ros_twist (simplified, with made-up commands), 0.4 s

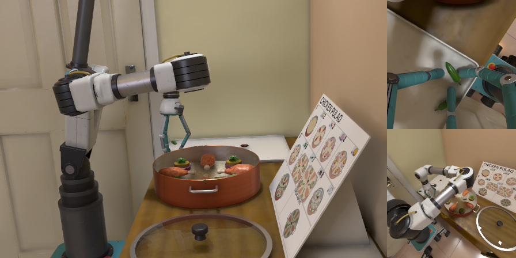R 356 17 35, -5 -12 -99, -100 -1 6, 28, tips 0 -20 200, 17 10 200, -18 10 199. Base. Camera 564 -1601 549, -7 96 -25, 100 6 -7

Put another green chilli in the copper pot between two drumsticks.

twist: {linear: {x: 0.019, y: -0.023, z: 0.018}, angular: {x: 0.17, y: -0.15, z: -0.83}}
gripper: {position: 0.027}
thumb: {thumb_x: 0.000, thumb_y: 0.000, thumb_z: 0.000}
index: {index_x: 0.001, index_y: 0.000, index_z: -0.002}
middle: {middle_x: 0.000, middle_y: 0.000, middle_z: 0.000}
cmd_vel: {linear: {x: 0.000, y: 0.000}, angular: {z: 0.000}}
